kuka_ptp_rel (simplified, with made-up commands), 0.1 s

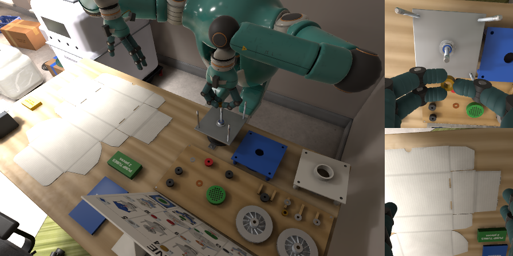R joints 116 77 -43 114 112 -115 -19, 438 -220 957, 0 0 -100, 0 100 0, 126, tips 0 -75 146, 12 74 147, -12 74 147. L joints 125 73 -63 120 110 -100 -10, 432 154 901, 1 0 -100, -1 100 0, 6, tips 0 13 129, 12 -10 131, -12 -9 131. Torso joints 294. Base. Camera 882 392 1406, -51 -40 -77, -55 83 -7

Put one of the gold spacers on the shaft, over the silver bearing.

L: PTP_REL {A1 0.18, A2 -0.19, A3 0.03, A4 0.52, A5 0.38, A6 -0.32, A7 0.41}
L: GRIP(0.0)
